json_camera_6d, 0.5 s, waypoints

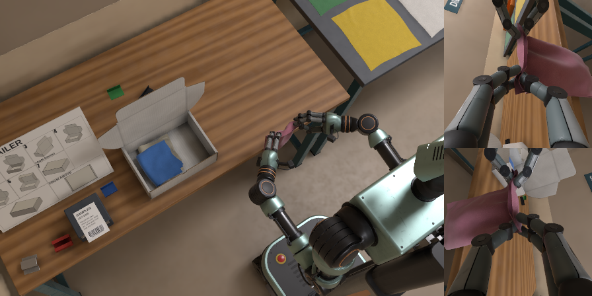R 268 -89 1708, -98 -4 21, -14 -63 -76, 0, tips 0 -6 146, 12 5 147, -12 5 147. L 188 -40 1684, 25 -77 59, 14 63 77, 0, tips 0 8 145, 12 -3 146, -12 -4 147. Base. Camera 2476, 6 -37 -93
{"right": {"position": [0.268, -0.089, 1.708], "rotation": [-0.161, 0.776, -0.610, -0.140, -0.629, -0.764], "gripper": 0.000, "thumb": [0.000, -0.006, 0.146], "index": [0.012, 0.005, 0.147], "middle": [-0.012, 0.005, 0.147]}, "left": {"position": [0.188, -0.040, 1.684], "rotation": [0.957, 0.114, -0.265, 0.138, 0.628, 0.766], "gripper": 0.000, "thumb": [0.000, 0.008, 0.145], "index": [0.012, -0.003, 0.146], "middle": [-0.012, -0.004, 0.147]}, "base": [0.000, 0.000, 0.000]}

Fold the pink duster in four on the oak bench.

{"right": {"position": [0.230, -0.133, 1.745], "rotation": [-0.236, 0.729, -0.642, -0.187, -0.683, -0.706], "gripper": 0.000, "thumb": [0.000, 0.018, 0.132], "index": [0.012, -0.014, 0.138], "middle": [-0.012, -0.013, 0.138]}, "left": {"position": [0.150, -0.084, 1.721], "rotation": [0.962, 0.026, -0.272, 0.182, 0.682, 0.708], "gripper": 0.000, "thumb": [0.000, -0.013, 0.134], "index": [0.012, 0.013, 0.138], "middle": [-0.012, 0.015, 0.137]}, "base": [0.000, 0.000, 0.000]}
